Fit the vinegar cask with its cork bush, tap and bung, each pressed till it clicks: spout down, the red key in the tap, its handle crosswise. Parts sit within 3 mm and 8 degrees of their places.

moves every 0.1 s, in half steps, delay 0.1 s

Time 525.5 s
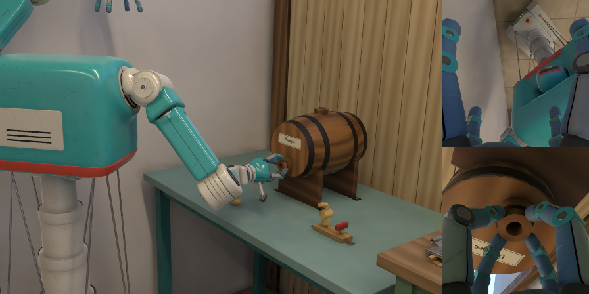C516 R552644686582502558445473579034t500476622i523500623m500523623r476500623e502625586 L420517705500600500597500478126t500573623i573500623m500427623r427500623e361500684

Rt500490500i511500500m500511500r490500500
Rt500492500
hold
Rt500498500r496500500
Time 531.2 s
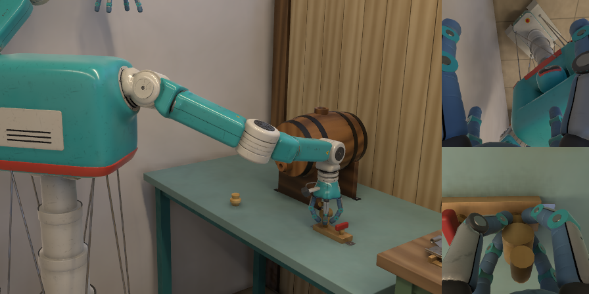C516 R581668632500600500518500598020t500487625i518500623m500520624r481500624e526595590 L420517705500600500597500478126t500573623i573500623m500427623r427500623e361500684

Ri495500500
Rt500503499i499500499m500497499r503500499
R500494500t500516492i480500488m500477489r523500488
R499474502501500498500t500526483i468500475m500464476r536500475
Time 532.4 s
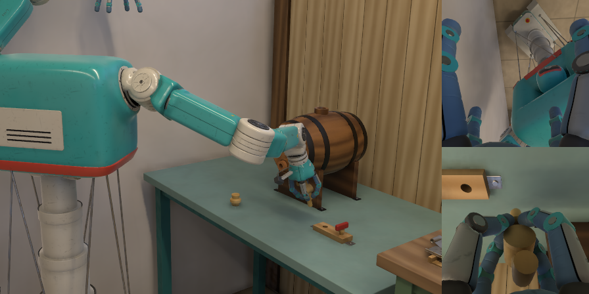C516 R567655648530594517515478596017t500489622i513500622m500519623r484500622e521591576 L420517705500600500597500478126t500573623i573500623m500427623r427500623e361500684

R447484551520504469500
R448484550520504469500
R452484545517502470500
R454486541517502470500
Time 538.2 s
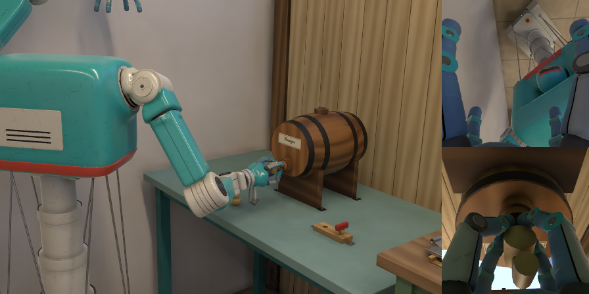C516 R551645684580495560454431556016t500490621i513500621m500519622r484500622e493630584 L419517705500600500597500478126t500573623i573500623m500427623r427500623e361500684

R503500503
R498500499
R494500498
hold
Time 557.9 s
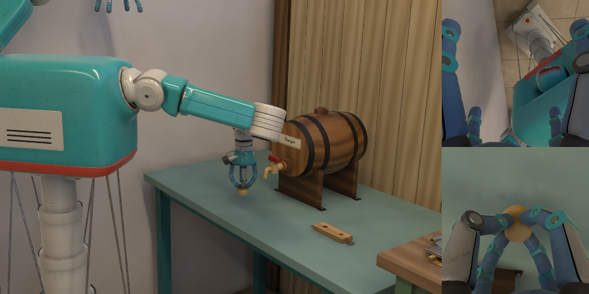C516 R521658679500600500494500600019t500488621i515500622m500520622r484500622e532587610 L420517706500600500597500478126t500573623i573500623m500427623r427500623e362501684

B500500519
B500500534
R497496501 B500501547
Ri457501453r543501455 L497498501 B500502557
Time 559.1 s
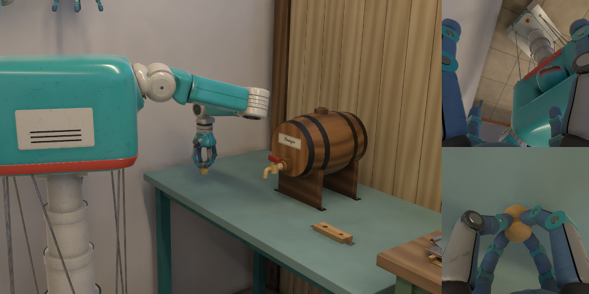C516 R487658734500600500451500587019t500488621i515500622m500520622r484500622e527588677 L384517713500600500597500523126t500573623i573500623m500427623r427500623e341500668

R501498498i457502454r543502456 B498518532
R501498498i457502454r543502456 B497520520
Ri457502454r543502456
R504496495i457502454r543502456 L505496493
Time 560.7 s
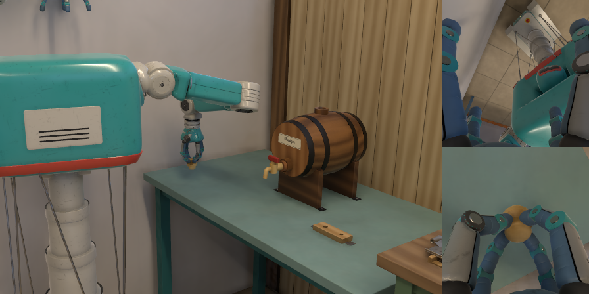C516 R479657746502600499441502581019t500488621i515500622m500520622r484500622e523586693 L376517715500600500595500533126t500573623i573500623m500427623r427500623e338500665

R587446494490492483500t500528477i457503454r543503456
R589446497488494482500i457503454r543503456
R590446497489494484500i457503454r543503456
R590444493492494488500i457503454r543503456
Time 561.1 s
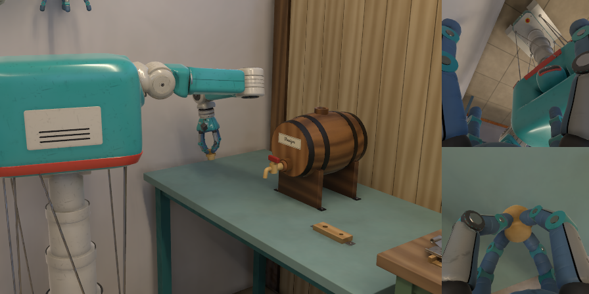C516 R497646744514599491439516577019t500488621i515500622m500520622r484500622e526573691 L376517713500600500595500533126t500573623i573500623m500427623r427500623e338500664

R592442488492494488500i457503453m500455452r543503455
R591442485493496491500i457503453r543503455
R590444484495496496500i457503453r543503455
R588442483496496498500i457503453r543503455e458366502
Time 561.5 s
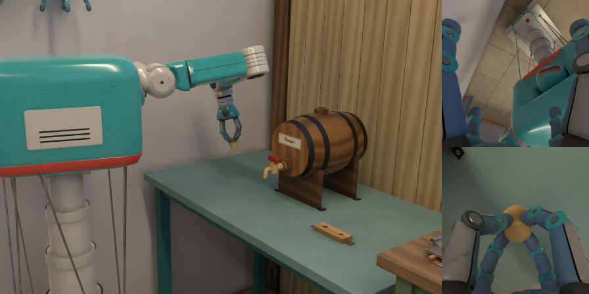C516 R518634742523596486437526573019t500488621i515500622m500520622r484500622e527555687 L376517713500600500594500533126t500573623i573500623m500427623r427500623e338500664

R584440482498496499500i457503453r543503455
R587436479500498500500i457503453r543503455
R589438475500498504500t500528478i457503454r543503456
R588438473503500508500i457503454r543503456
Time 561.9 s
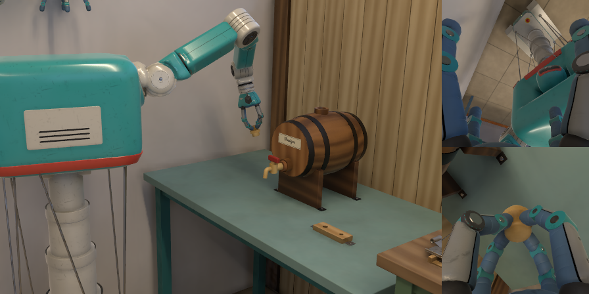C516 R537621738523596485435527571019t500488621i515500622m500520622r484500622e517529687 L376517713500600500594500533126t500573623i573500623m500427623r427500623e338500664

R585438469504500511500i457503454r543503456
R583438464505500513500i457503454r543503456
R582440461507500514500i457503454r543503456
R581442459507500514500i457503454r543503456
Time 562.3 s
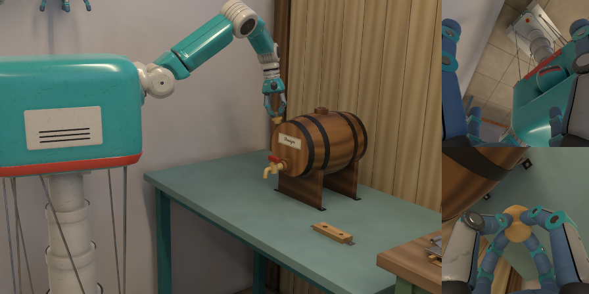C516 R556607732515598489434518573019t500488621i515500622m500520622r484500622e516523681 L376517713500600500594500533126t500573623i573500623m500427623r427500623e338500664

R580440456508500517500t500527478i457503453r543503455
R579440453509500515500i457503453r543503455e526530481
R578442451508500512500i457503453m500455451r543503455e530542485
R573446447507500509500i457503453r543503455e528546497
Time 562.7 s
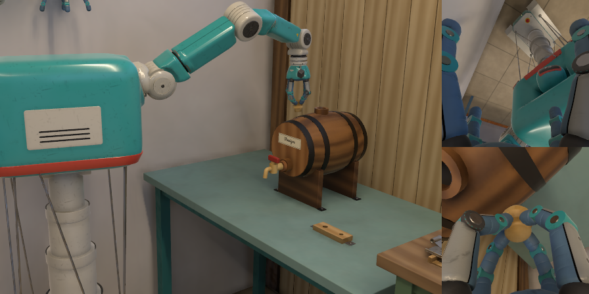C516 R573594723503600496433505574019t500488621i515500622m500520622r484500622e520527677 L376517713500600500594500533126t500573623i573500623m500427623r427500623e338500664

R566454448505500504500i457503453r543503455e523546508
R549472456503498499500t500527479i457503454r543503456e515532506
R533490469501496494500i457503454r543503456e509512499
R519496482i457503454r543503456
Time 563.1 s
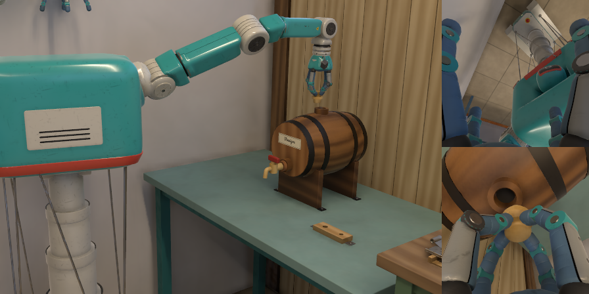C516 R586585712498600500432498573019t500488621i515500622m500520622r484500622e524536677 L376517713500600500594500533126t500573623i573500623m500427623r427500623e338500664

Ri457503454r543504456
Ri457503454r543504456
Ri457503454r543504456
R501498498i457504454r543504456
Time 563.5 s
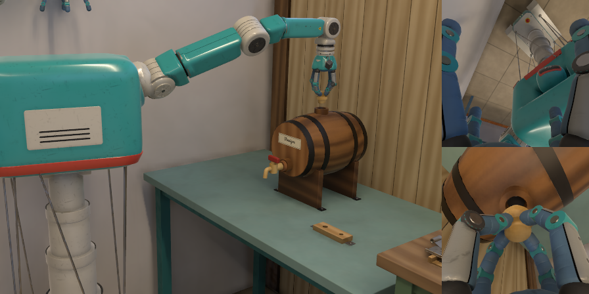C516 R589585710500600500431500573019t500488621i515500622m500520622r484500622e525536677 L376517713500600500594500533126t500573623i573500623m500427623r427500623e338500664

R501504498501500503500i457504454r543504456
R501508498502500505500i457504454r543504456
R503510499502500505500i457504454r543504456
R503508499500500504500i457504454r543504456
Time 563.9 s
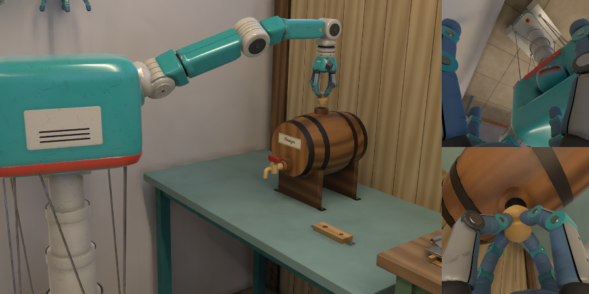C516 R589586710498600501431498573019t500488621i515500622m500520622r484500622e525538678 L376517713500600500594500533126t500573623i573500623m500427623r427500623e338500664

R501508498t500526480i457504454r543504456
R500510500501500503500i457504454r543504456
R501508498i457504454r543504456
R501508498i457504454r543504456
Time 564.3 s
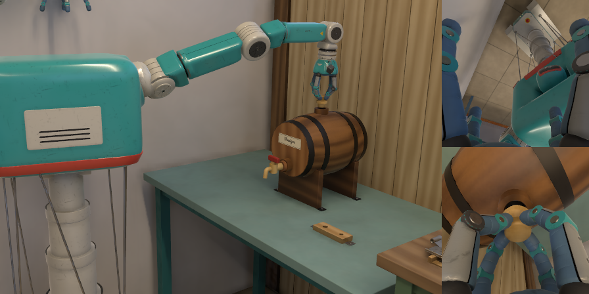C516 R589589710495600501431496573019t500488621i515500622m500520622r484500622e526541680 L376517713500600500594500533126t500573623i573500623m500427623r427500623e338500664

R501508498i457504453m500455450r543504455
R498508499i457504453r543504455
R498510499i457504453r543504455
R500512500i457504454r543504456
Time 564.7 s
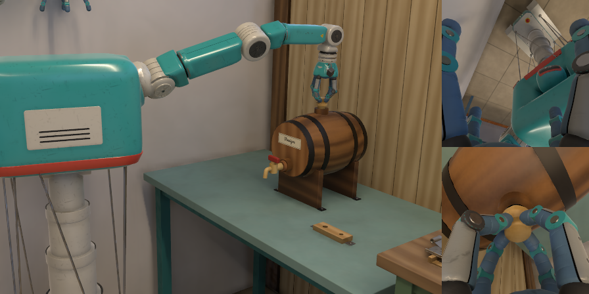C516 R589591710495600502432496573019t500488621i515500622m500520622r484500621e526540679 L376517713500600500594500533126t500573623i573500623m500427623r427500623e338500664

R500516500i457504454r543504456
R499520502i457504455r543504456
R499520502i457504454r543504456
R499522502t500526481i457504454r543504456
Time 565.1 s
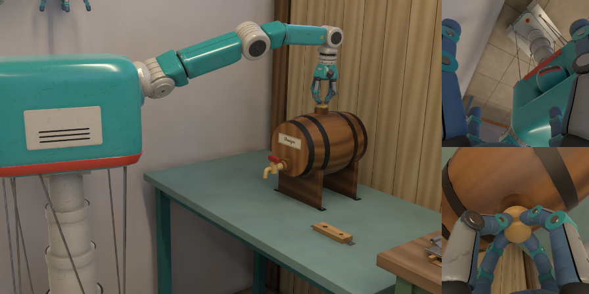C516 R589592709496600502432496573019t500488621i515500622m500520622r484500621e526540679 L376517713500600500594500533126t500573623i573500623m500427623r427500623e338500664

R499526502i457504454r543504456
R498530504t500531472m500456457
R498534504
R498536504
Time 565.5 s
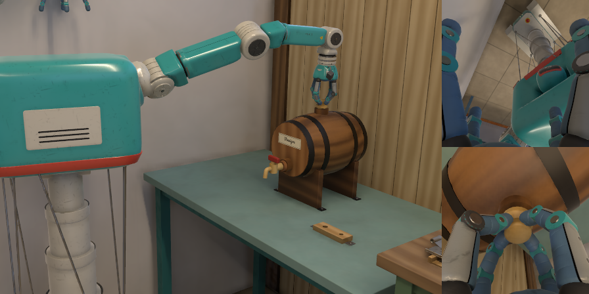C516 R589593709497600503432495573019t500488621i515500622m500520621r484500621e526540678 L375517713500600500594500533126t500573623i573500623m500427623r427500623e338500664

R497534501
R497540503
R504502500500500500500
hold
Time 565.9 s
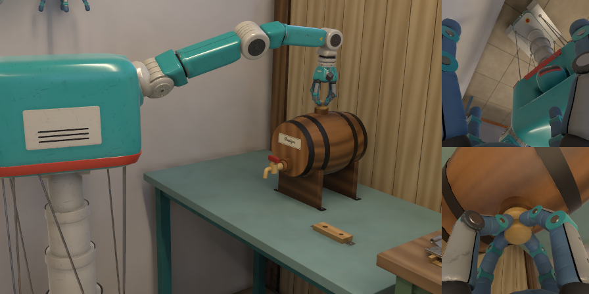C516 R589594709497600503432495573018t500489620i515500621m500520622r484500621e526540678 L375517713500600500594500533126t500573623i573500623m500427623r427500623e338500664

R504502500500500500500
Rt500529474i458500455
hold
hold
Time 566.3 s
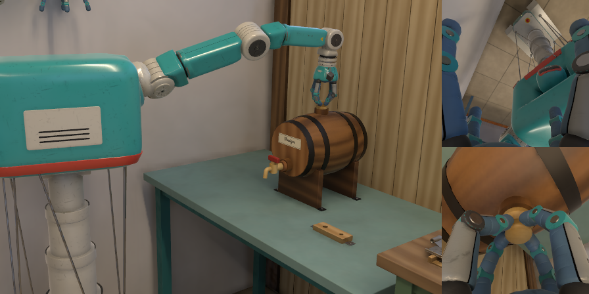C516 R589594709496600503432495573019t500489620i515500621m500521622r484500621e526540679 L376517713500600500594500533126t500573623i573500623m500427623r427500623e338500664

R504498500
R504494500
hold
hold
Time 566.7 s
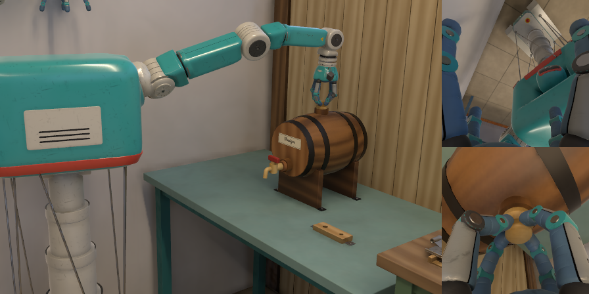C516 R589594709496600503432495573019t500489620i515500621m500521622r484500621e526540679 L376517713500600500594500533126t500573623i573500623m500427623r427500623e338500664

Rt500523482i464500469m500461470r536500470
R503492499t500509495i485500492m500484493r515500492
Rt500499500i500500501m500500501r500500501
Rt500498500i501500500m500501500r498500500
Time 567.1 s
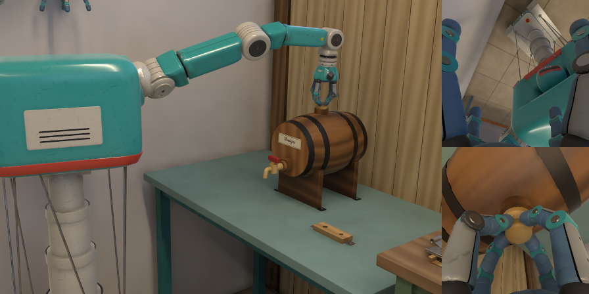C516 R589594709496600503432495573020t500488620i515500622m500521622r484500621e526540679 L376517713500600500594500533126t500573623i573500623m500427623r427500623e338500664

Rt500497500i502500500m500502500r498500500
R502496501t500497500i502500499m500503499r497500499
Rt500485501i513500499m500511499r487500500
Rt500485502i515500500m500512500r488500501
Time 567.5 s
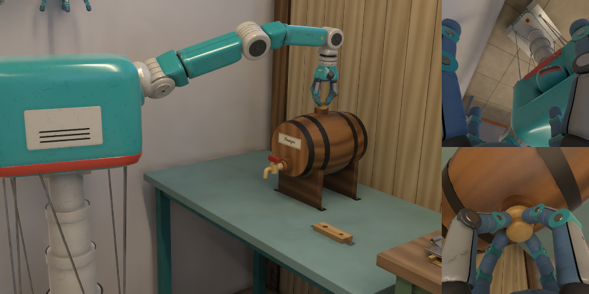C516 R590593710496600503432495573027t500485621i519500623m500525623r481500622e526540679 L376517713500600500594500533126t500573623i573500623m500427623r427500623e338500664

Rm500508500r490500501
Rt500494501i506500501m500501501r495500501
R501494498t500494501i504500501m500501501r494500501
R501476498t500487500i511500500m500509500r487500500
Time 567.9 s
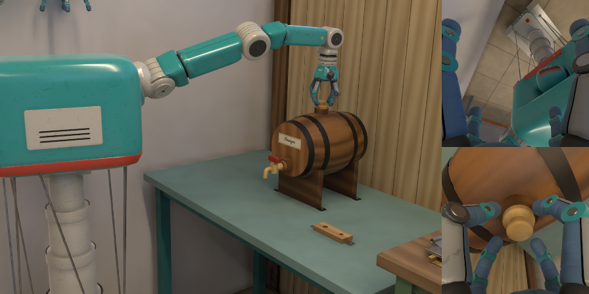C516 R590593710496600503432495573051t500470623i533500623m500534623r470500623e526540679 L376517713500600500594500533126t500573623i573500623m500427623r427500623e338500664

R497454497504498502500t500479500i519500500m500518500r479500500
R483438488509496504500t500483500e497472457
R466430479513496506500i511500500e496450422
R450430470505500509500e495450421
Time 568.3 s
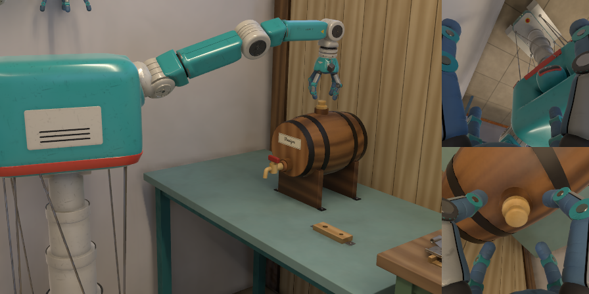C516 R588585709495600505431493572082t500452623i547500623m500547624r453500623e526538676 L376517714500600500594500533126t500573623i573500623m500427623r427500623e338500664

R445436470491504511500
R451452488487504510500
R462466501491504507500
R480480502
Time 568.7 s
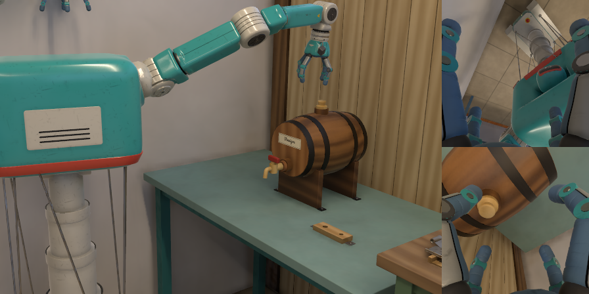C516 R577572704489599503433490573089t500449623i551500623m500551623r448500623e523528664 L376517713500600500594500533126t500573623i573500623m500427623r427500623e338500664

hold
hold
R500500500
hold
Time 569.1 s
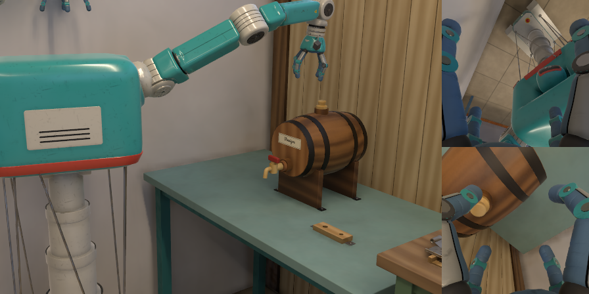C516 R575569704487599502434490574089t500449623i551500623m500551623r448500623e523527663 L376517713500600500594500533126t500573623i573500623m500427623r427500623e338500664

hold
hold
hold
hold
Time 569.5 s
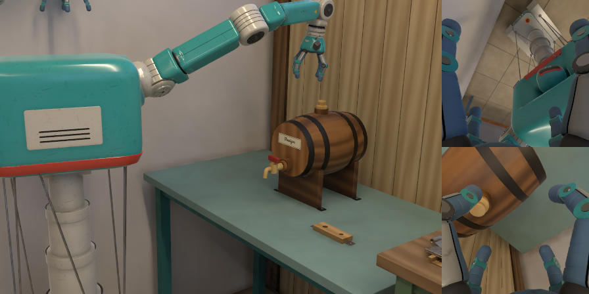C516 R574569704487599502434490574089t500449623i551500623m500551623r448500623e523527663 L376517713500600500594500533126t500573623i573500623m500427623r427500623e338500664

hold
hold
hold
hold
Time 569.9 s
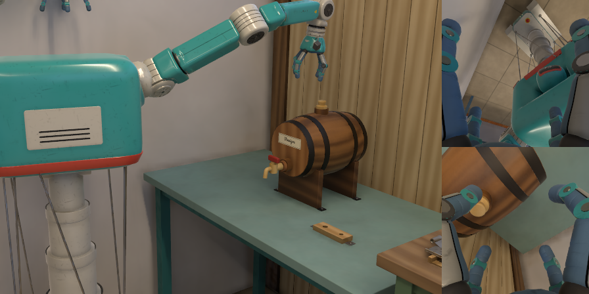C516 R574569704487599502434490574089t500449623i551500623m500551623r448500623e523527663 L376517713500600500594500533126t500573623i573500623m500427623r427500623e338500664

hold
hold
hold
hold
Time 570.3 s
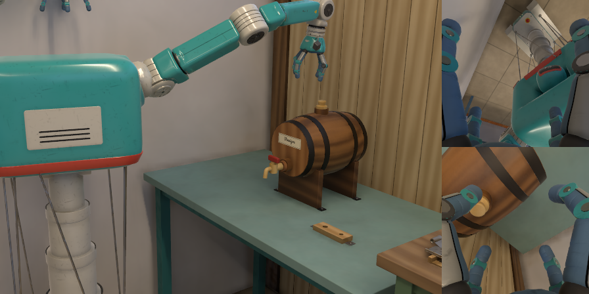C516 R574569704487599502434490574089t500449623i551500623m500551623r448500623e523527663 L376517713500600500594500533126t500573623i573500623m500427623r427500623e338500664

hold
hold
hold
hold
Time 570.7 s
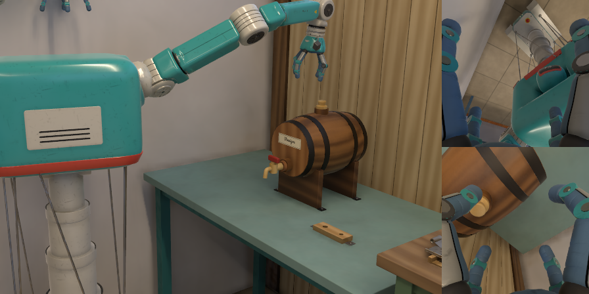C516 R574570704487599502434490574089t500449623i551500623m500551623r448500623e523527663 L376517713500600500594500533126t500573623i573500623m500427623r427500623e338500664

done
